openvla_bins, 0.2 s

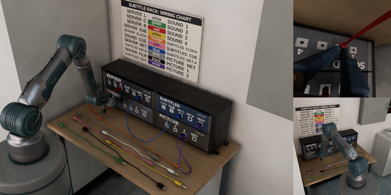R -188 22 2079, 39 7 92, -83 -41 39, 7. Base. Camera 1170, -1 -85 -52

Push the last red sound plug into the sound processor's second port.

128 128 128 128 128 128 16 128 128 128
